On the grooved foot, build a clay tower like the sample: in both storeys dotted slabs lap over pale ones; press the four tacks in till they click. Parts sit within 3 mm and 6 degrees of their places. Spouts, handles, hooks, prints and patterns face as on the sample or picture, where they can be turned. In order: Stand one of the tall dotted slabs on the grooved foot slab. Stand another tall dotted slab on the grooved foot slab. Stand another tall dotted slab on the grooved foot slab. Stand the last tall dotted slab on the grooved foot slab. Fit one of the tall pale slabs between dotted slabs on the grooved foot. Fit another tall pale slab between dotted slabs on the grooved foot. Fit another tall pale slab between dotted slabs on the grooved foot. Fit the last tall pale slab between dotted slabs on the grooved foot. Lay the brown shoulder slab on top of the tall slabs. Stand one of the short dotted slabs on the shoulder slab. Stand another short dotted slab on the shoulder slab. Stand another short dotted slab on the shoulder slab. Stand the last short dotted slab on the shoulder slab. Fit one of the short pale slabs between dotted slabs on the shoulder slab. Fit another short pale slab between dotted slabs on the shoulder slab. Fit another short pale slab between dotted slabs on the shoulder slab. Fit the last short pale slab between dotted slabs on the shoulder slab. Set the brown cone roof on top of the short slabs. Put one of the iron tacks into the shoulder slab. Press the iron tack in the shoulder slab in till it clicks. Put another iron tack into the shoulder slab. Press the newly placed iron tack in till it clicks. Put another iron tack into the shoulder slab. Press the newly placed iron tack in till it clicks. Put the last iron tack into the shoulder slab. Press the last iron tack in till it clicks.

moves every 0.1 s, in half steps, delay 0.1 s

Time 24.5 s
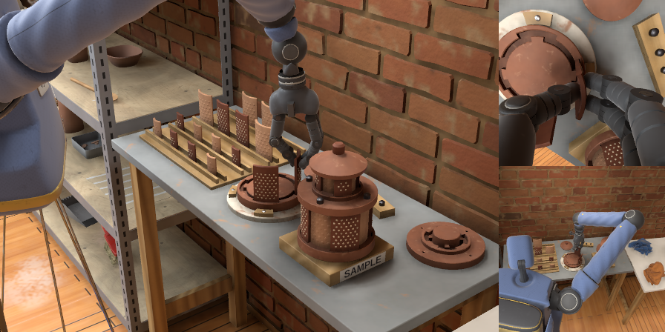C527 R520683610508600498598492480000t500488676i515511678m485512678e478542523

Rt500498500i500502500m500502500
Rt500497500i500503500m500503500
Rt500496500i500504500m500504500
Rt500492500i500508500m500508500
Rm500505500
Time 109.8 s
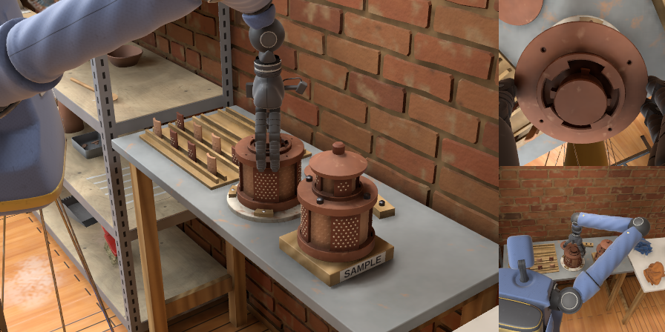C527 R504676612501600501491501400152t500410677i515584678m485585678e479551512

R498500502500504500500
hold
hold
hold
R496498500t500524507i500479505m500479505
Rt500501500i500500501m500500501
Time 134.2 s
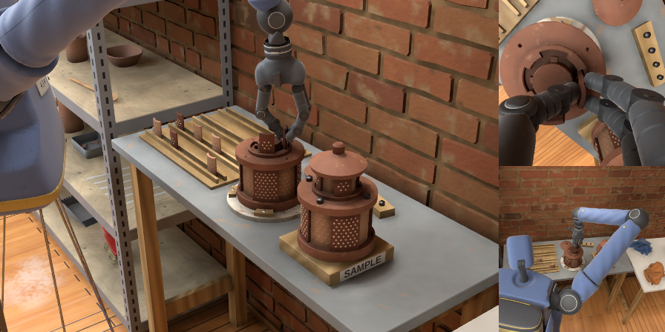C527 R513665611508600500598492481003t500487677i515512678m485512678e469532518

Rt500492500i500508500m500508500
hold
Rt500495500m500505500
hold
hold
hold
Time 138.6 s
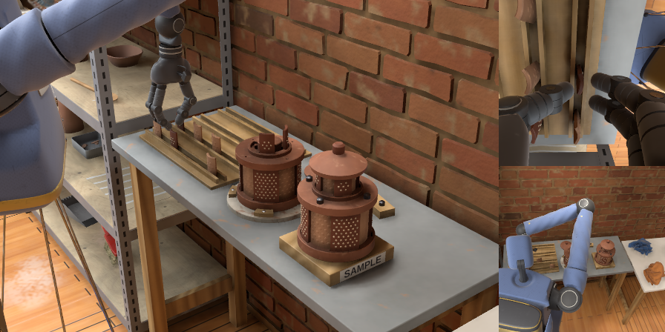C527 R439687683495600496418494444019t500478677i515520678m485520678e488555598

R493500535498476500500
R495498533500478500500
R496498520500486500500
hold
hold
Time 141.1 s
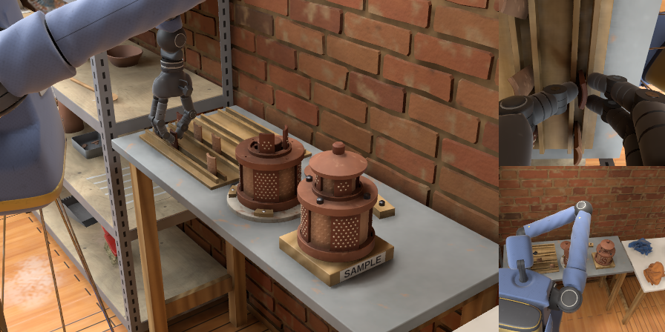C527 R439697683495600496418494443008t500484677i515515678m485515678e490562601

Rt500506500i500494500m500494500
Rt500501500i500494500m500494500
Rt500504498i500496498m500496498
Rt500509495i500494496m500494496
Rt500514493i500492495m500492495
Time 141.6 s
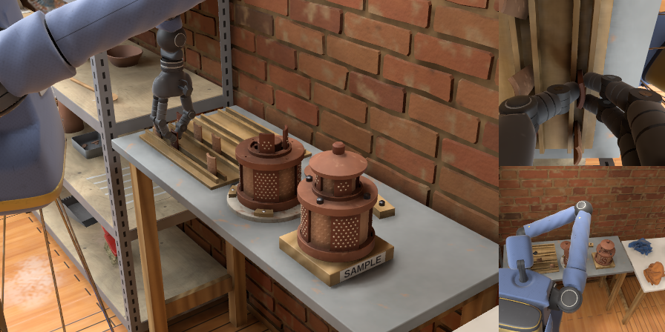C527 R439697683495600496418494443000t500487677i515510679m485510679e490562601

hold
R498492502t500512495
R500464500500502500500
R504436496500506500500
R518426480500522500500
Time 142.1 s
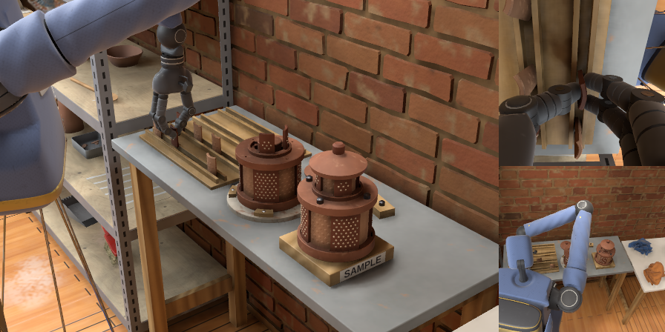C527 R440690683495600497417494445000t500489676i515511678m485510678e489558598

R535430466502538502500e505468413
R551436451502554502500
R563438442504566502500
R566444437504570502500
R568446437504572502500e501496367
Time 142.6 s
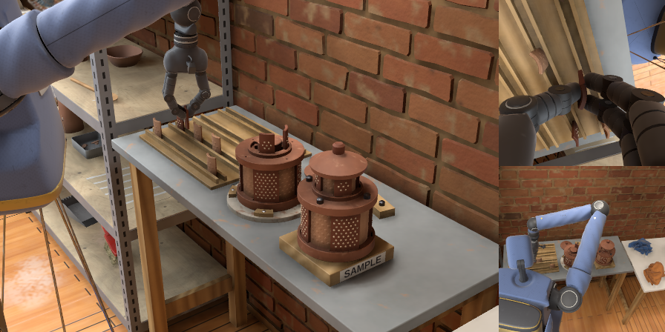C527 R454674670493600504401493492000t500489676i515511678m485511678e491553568

R568450437504574502500e494496374
R566454437504574500500e490500382
R566456437502574500500e487502389
R566460437504572500500e482502395
R566464439504572498500
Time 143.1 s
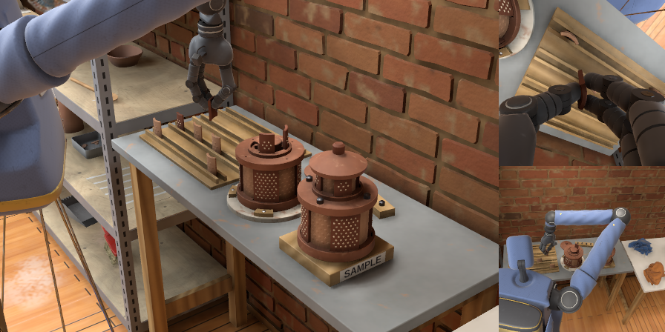C527 R472662652498599512418491556000t500489676i515511678m485511678e487552537

R566466439502572496500
R566470439502572496500e475496426
R566472439502572496500e459466436
R564476439502572496500e462468445
R564480439501572494500e471482453
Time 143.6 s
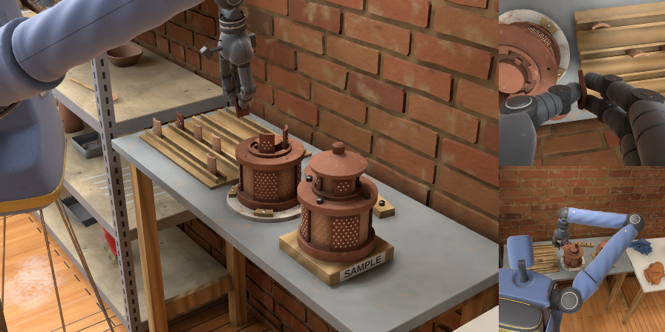C527 R489655636508599513464491593000t500489676i515511678m485511678e481549521

R561494444499568494500e471474469
R553506451500560496500e476476482
R537516468500542496500
R520526482500526496500
R507520491
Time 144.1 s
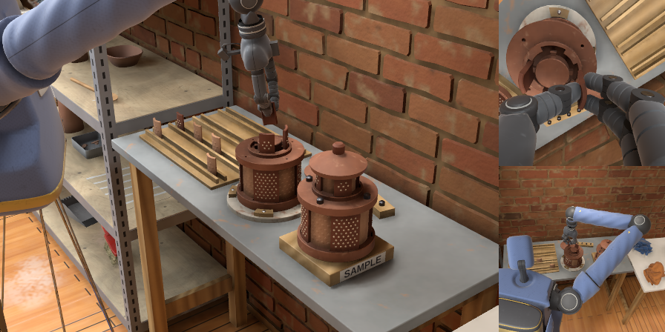C527 R503656623516598507514490598000t500489676i515511678m485511678e475544513

hold
hold
hold
R496508502498500498500
R496518500
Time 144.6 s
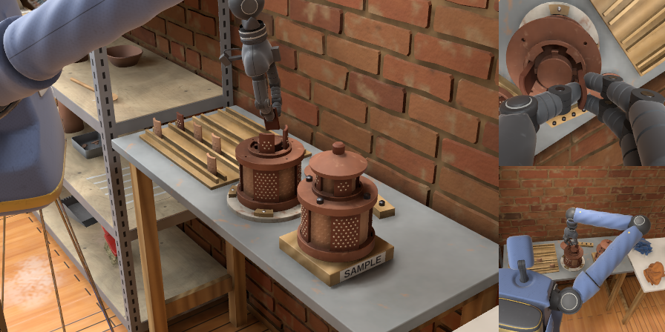C527 R504658622517598506517491598000t500489676i515511678m485511678e476546513

R496520500
R496516500
R496510502
R496504502
R494500503
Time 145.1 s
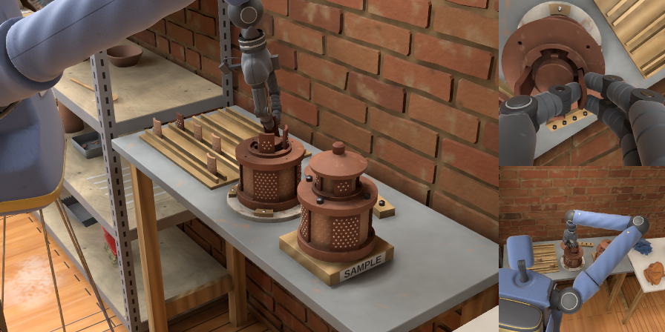C527 R503663622518598506517491598000t500489676i515511678m485511678e478548514

R492500503500500502500
R498500502499500508500
R506502501500500516500e506512497
R512506501500498520500
R512508501500500520500
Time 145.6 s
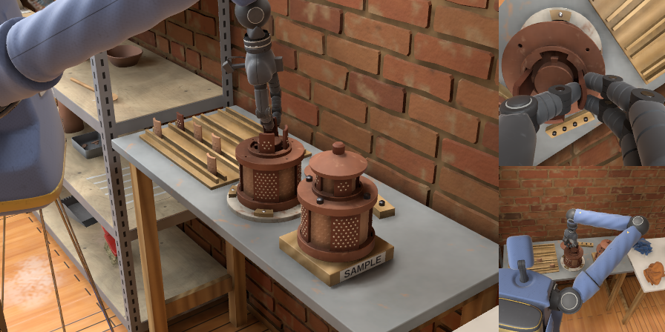C527 R504664622510599506518493598000t500489676i515511678m485510678e478549514

R506506499499500512500
R500500502500500504500
hold
hold
Rt500508497i500494498m500493498
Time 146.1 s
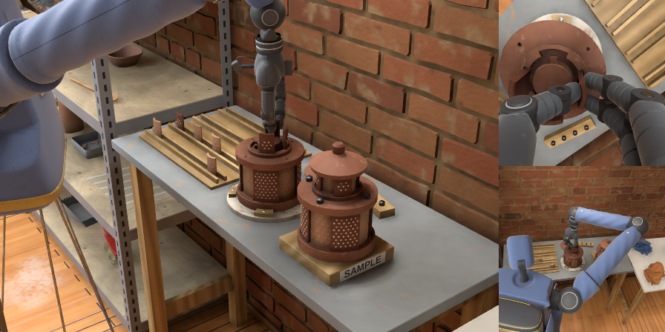C527 R505665622502600506518494598000t500489676i515511678m485511678e480552514

R498498500t500503499i500498499m500498499
Rt500499500i500501500m500501500
Rt500498500i500502500m500502500
Rt500497500i500503500m500503500
Rt500496500i500504500m500504500
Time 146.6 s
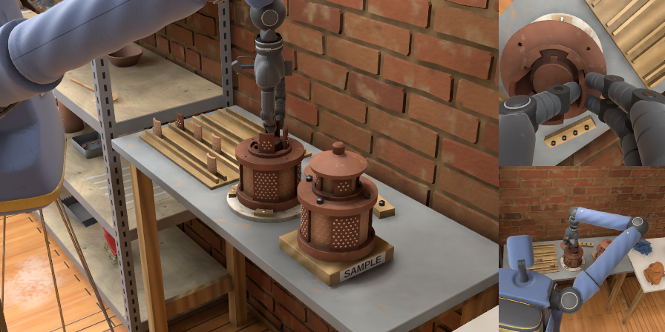C527 R505665622502600506518494598003t500487677i515513678m485513678e480552514

Rt500492500i500507500m500507500
Rm500506500
hold
Rt500498500m500502500
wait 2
R496464502
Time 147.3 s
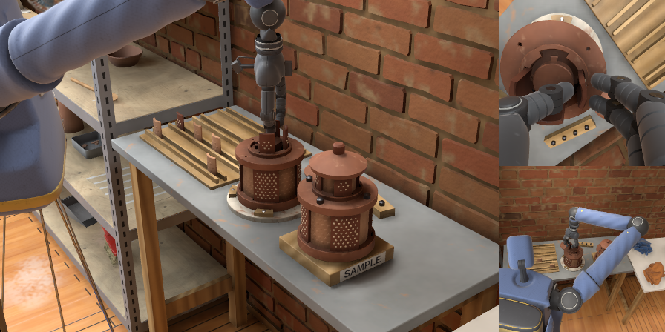C527 R505665622502600506518494598019t500478677i515520678m485520678e480552514

R495434507500496500500e480466500
R480430526500482500500
R463454548498466500500
R449478571498450500500
R440496584500438500500e515482571
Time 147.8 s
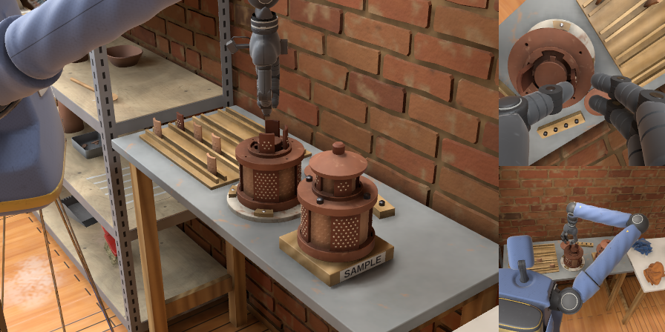C527 R502654627502600506505494600019t500478677i515520678m485520678e477544518

R434508589500434502500e516486579
R432514589500434500500e518490585
R435518591500434500500e519496589
R436520589500434502500e517498591
R436524589502436502500e513500593
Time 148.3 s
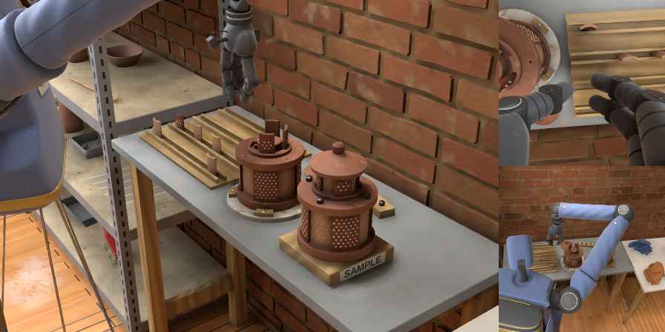C527 R486656650498600505448495586019t500478677i515520678m485520678e481539541

R436526587502436502500e509502596
R434530589502436500500e506504604
R434532589500436500500e504506606
R436532587500436500500e499506609
R438534586500438502500e494508607
